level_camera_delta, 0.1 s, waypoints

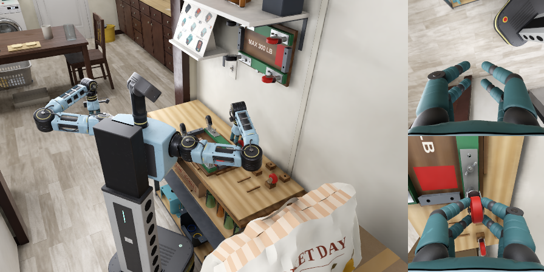R 202 984 1371, 13 99 8, 87 -15 46, 13, tips 18 -15 130, 19 14 130, -19 16 130, -19 -13 130. L -614 965 1565, 0 100 0, 29 0 -96, 19, tips 18 17 131, 19 -18 131, -19 -18 131, -19 17 131. Base. Camera 1129, 0 57 82, 100 -1 0

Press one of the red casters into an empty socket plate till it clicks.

R500510500500500500487t500540469i500450447m500449445r500549445 L500500500500500500499t500499500i500500500m500500500r500500500 B500500500
